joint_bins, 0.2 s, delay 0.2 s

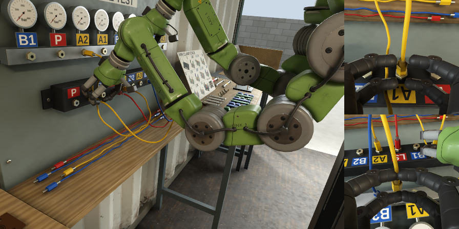R joints -31 26 68 49 111 141 60, 614 57 360, 57 8 -82, 0 100 10, 0, tips 19 -11 131, 18 2 130, -18 5 133, -18 -5 133. L joints -3 19 38 80 131 130 45, 671 177 212, 55 0 -84, 0 100 0, 14, tips 18 16 130, 18 -14 129, -18 -12 130, -18 12 129. Torso joints 662. Base. Camera 175 708 452, 37 -86 -36, -90 -43 10

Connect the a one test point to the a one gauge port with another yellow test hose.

128 128 128 128 128 128 128 0 128 128 128 128 128 128 128 128 128 128 128 128 128 112 141 141 120 140 119 66 128 127 127 128 129 128 128 128 128 128 128 128 128 128 128 128
